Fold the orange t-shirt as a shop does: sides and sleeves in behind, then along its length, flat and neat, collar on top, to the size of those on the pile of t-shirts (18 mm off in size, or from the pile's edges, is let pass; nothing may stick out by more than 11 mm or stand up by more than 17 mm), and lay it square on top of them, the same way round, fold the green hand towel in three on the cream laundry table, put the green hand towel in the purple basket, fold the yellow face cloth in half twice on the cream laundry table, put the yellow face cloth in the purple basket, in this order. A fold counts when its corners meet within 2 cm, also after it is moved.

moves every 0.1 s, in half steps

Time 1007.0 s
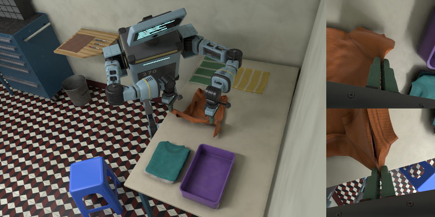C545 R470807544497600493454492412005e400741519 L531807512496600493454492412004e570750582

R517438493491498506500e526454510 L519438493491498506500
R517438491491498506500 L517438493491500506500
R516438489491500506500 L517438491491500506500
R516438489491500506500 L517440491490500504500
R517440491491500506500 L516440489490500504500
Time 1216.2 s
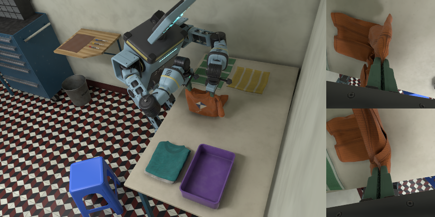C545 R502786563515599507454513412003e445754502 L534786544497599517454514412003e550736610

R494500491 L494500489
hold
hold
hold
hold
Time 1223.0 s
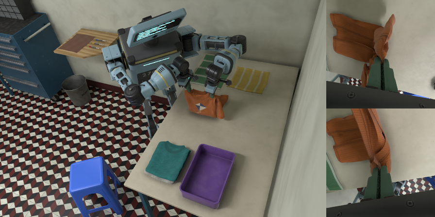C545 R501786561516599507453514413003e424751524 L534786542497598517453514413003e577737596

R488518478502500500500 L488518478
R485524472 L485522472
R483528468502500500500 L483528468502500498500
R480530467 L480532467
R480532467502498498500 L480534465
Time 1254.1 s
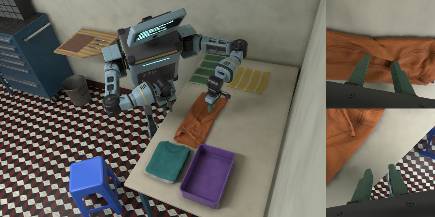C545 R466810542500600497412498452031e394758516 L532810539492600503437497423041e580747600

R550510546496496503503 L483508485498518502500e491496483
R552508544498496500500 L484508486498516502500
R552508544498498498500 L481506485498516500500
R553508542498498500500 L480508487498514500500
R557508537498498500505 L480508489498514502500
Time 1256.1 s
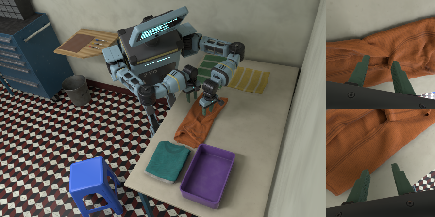C545 R505814571499599490420493441042e440759531 L527814539491600501420493440041e576749597

B498502558
B498502566
B498502570
L498500500500502500500 B497502572
B497502571
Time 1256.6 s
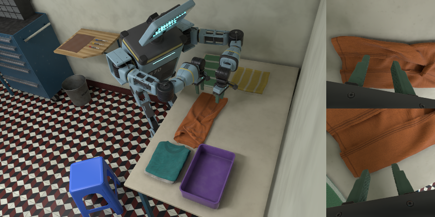C545 R519814591501599490438493422042e466759536 L549814566490600499437493422041e581749633

B498502566
B498502558
B499501547
R500500500 B499501534
B499501521
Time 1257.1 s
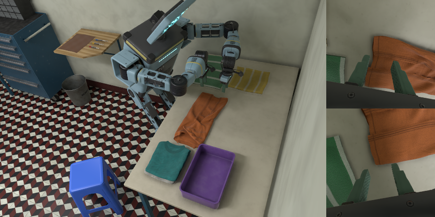C545 R526814607503599490453493412042e486759544 L560814588491600497452493412041e579749663

hold
hold
hold
hold
hold
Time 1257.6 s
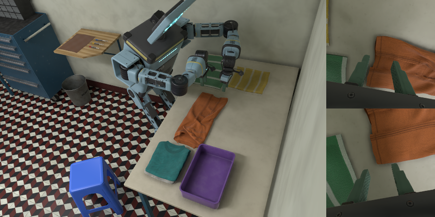C545 R526814608503599490454493412042e487759545 L560814588491600497453493412041e578749665

R500506500 L500506500
R500512500 L500512500
R502520500 L500520500
R502526500 L502524500
R500530500 L502530502
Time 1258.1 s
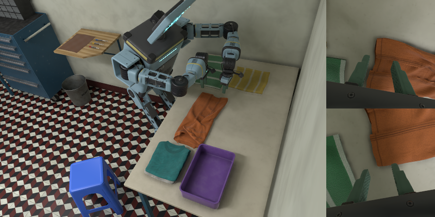C545 R526819608503599490454493412042e487761545 L560819589491600497453493412041e578751664

R502532502 L502532500
R502530500 L500530500
R500526500 L500526500
R500522500 L502520500500498500500
R502516500 L502514500
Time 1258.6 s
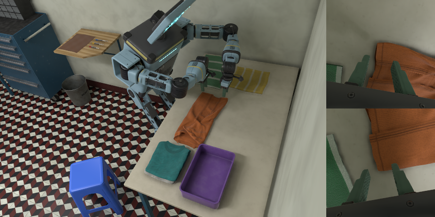C545 R527826608503599490454493412042e486765546 L561826589491600497454493412041e578755664

L500508500
R500502500 L500504500
hold
hold
R500504500 L500504498
R498508498 L497508496
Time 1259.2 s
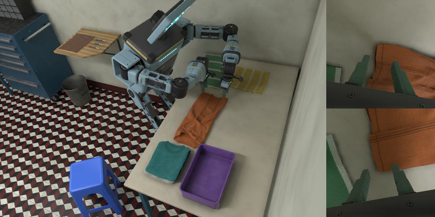C545 R527827608503599490454493412042e486766546 L561827589491600497454493412041e578756664

R498514498 L497514494
R497520496 L497518494
R497524496 L497522494
R498524498 L497524494
R500524498 L497526496
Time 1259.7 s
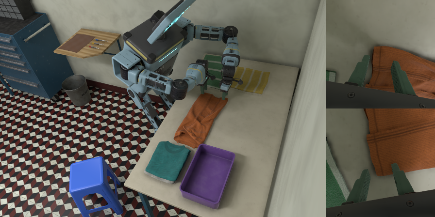C545 R526833607503599490454493412042e485768546 L560832587491600497454493412041e577759662

R500526498 L500526498
R500524500 L500524500
R500522500 L500522500
R500516500 L500516500
R500512500 L500512498
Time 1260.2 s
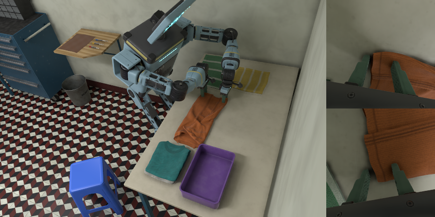C545 R526839607503599490454493412042e485771546 L560838587491600497454493412041e577762661

hold
R500506500 L500504500
hold
hold
R500506500500500500496 L500504502500500500496
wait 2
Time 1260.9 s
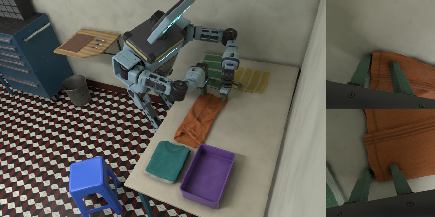C545 R526839607503599490454493412038e485771547 L560839587491600497453493412037e576762661

hold
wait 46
R500506500500500500494 L500504502502500500494
L500504502500500502500
R500506500500500502490 L500504502500500502494
R500506500498500502500
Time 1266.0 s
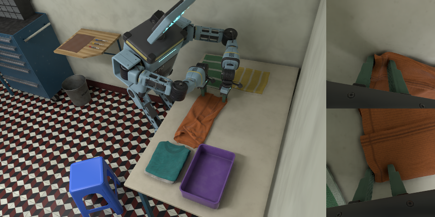C545 R526839607503599490454492412028e485771547 L560839587490599496453492412027e577762661

R500506500498500500494 L500504502498500500495
hold
R500506502500500500495 L500506502498500502495
R500506502498500502500
R500506500498500502494 L502504502500500502495
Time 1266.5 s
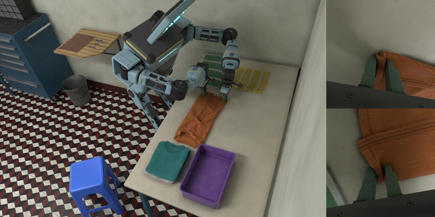C545 R526839607502599488454490412018e485771548 L559839586489599494453490412017e577762662

L502504502500500500500
R502506500498500500494 L503506504498500500493
R502506500498500500494 L501506504498500500494
hold
R500508500498500502500 L500506502500500502500
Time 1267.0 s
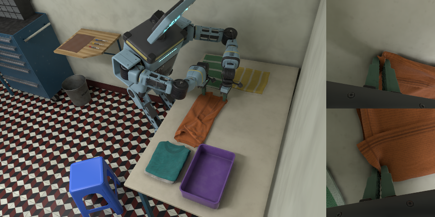C545 R526838607501599486454488412005e486770549 L560839587489599492453488412007e577763663

L500506500498500502500
hold
hold
hold
R503502504502502498500 L503500508504500499500e502490498
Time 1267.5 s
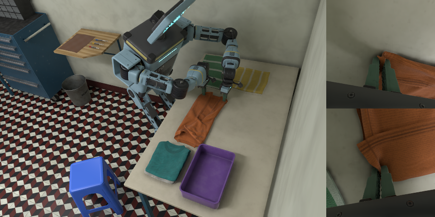C545 R526839607500599485454487412005e486770550 L560839587488599491453487413007e577763664

R506496509506502497500 L509496515506502497500
R511492520509502494500 L514492522509502494500
R515490528511502494500 L515488530511502494500
R512484522509502494500 L512484524509500494500
R508476511 L506478511506500497500
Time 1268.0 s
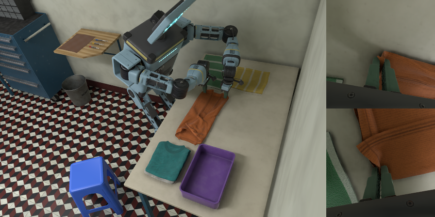C545 R529836612504600492452495412005e486770550 L562836592492600499452495412007e578759665

R502464498502500498500 L498466498
R494458491 L492456491
R491458485502500500500 L492458487502500500500
R491460485 L489462484
R491464481 L489464482
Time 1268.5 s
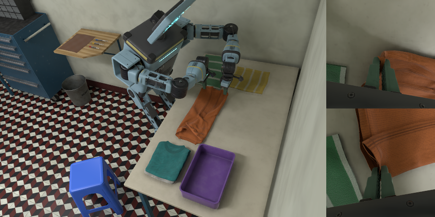C545 R528825610505600494452497412005e486765546 L561825590492600500452497412007e578755663

R488468478 L487466480
R486468476 L486468476502500500500
R484468474502500500500 L484470474
R483470472 L484470474
R485472472 L484470474
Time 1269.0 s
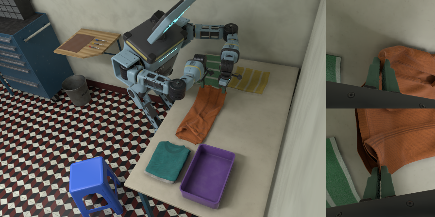C545 R524816603505600495452498412005e483761538 L557816583493600501452498412007e577751657

R486472474 L483470472502500500500e493478469
R484470474502500500500e483494472 L484472474
R483470472 L483470472502502498500
R484472474502500500500 L484470474
R486468474502500498500 L484466474502500498500
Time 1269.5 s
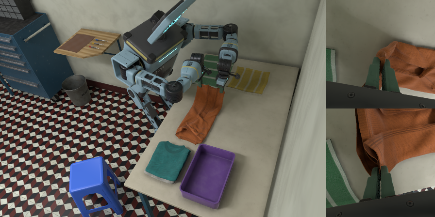C545 R520808595506600496452500412005e478758530 L553808576494600503451499413007e575746648

R486468474 L484470476
R486468474502500500500 L484470474504500499500
R484472474504500499500 L484472474
R483474472 L483474472502500498500
R483476472502500500500 L483476472504500497500
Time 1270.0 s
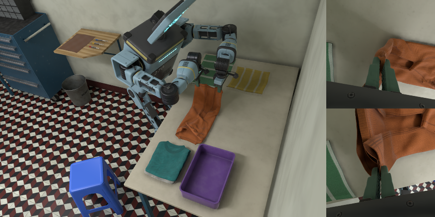C545 R516800588507600498452502413005e473754522 L548800569495600505452502412007e572742640

R483478472502500498500 L481478473
R483482470502500498500 L481480471502500500500
R483482468504500499500 L481482471502500498500
R480484467 L481484469504500497500
R480486467502500500500 L480486467
